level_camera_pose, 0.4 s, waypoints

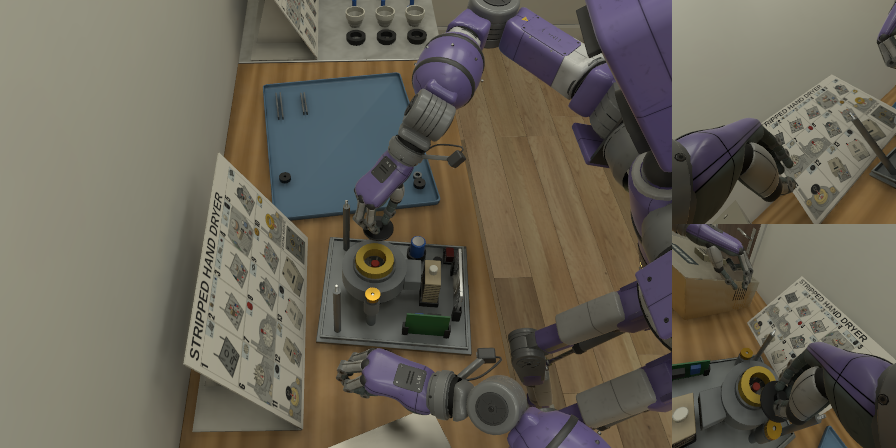R 69 856 697, 0 100 -1, -83 0 -56, 11, tips 15 35 123, 23 61 125, 6 61 125, -10 43 56. L 20 855 386, -54 82 19, 77 57 -27, 12, tips 15 -33 124, 23 -60 125, 6 -60 125, -10 -40 66. Base. Camera 1027, -1 78 63, 100 1 0
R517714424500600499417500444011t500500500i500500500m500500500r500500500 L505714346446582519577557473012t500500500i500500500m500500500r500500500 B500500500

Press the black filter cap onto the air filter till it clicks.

R516719414500600499417500444000t501508498i499496498m500496499r500499501 L505714346446582519577558473012t500500501r500499499
